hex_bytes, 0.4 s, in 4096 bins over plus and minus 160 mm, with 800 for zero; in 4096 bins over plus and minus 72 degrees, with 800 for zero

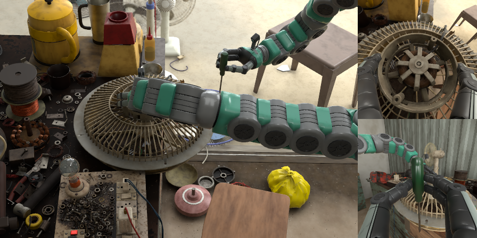R 169 964 1306, -76 -18 -63, -63 -4 77, 17, tips 0 -16 146, 12 18 146, -12 18 146. L -79 1023 1205, -5 67 74, 100 -2 9, 126, tips 0 80 142, 12 -73 146, -12 -74 145. Camera 1163, 2 67 74, 100 -3 0

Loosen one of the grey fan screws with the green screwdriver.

8008007FF800800800FC380080080080080080080080080080180180180080080000080097679580067A7B48007627CD
